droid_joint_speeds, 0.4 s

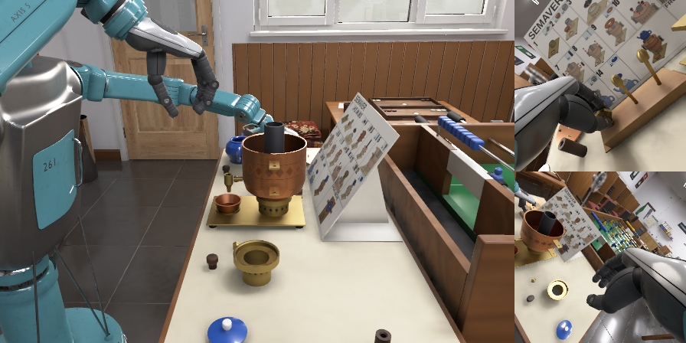R joints 124 59 -65 106 90 -89 30, 538 -259 378, 8 3 -100, 94 33 9, 23, tips 15 28 124, 24 66 125, 6 66 125. L joints 88 44 -80 71 49 -41 40, 746 315 52, 20 0 -98, -98 2 -20, 4, tips 15 -38 125, 24 -56 126, 6 -57 126. Torso joints 152. Base. Camera 662 -866 529, -2 92 -40, 100 2 -1

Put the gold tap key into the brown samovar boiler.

[0.00, 0.00, 0.00, 0.00, 0.00, 0.00, 0.00, 0.76, 0.000, 0.000, 0.000, 0.000, 0.000, 0.000, 0.000, 0.000, 0.000, 0.03, 0.02, 0.01, 0.04, 0.02, -0.05, -0.01, 1.00, 0.006, -0.033, -0.012, -0.003, 0.011, -0.005, -0.002, 0.012, -0.006, 0.000, 0.000, 0.000, 0.000]
